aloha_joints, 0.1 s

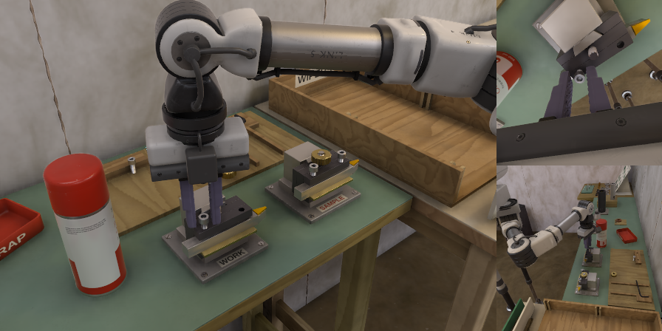R joints 68 92 -80 119 -83 97 -92, 655 -59 887, 1 1 -100, -59 -81 -1, 19. Torso joints 556. Base. Camera 291 246 1267, 57 -61 -55, -74 -67 -2
[1.184, 1.611, -1.392, 2.082, -1.450, 1.698, -1.607, 0.18, 0.556, 0.000, 0.000, 0.000]

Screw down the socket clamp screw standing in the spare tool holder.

[1.181, 1.593, -1.383, 2.083, -1.463, 1.716, -2.137, 0.18, 0.557, 0.000, 0.000, 0.000]
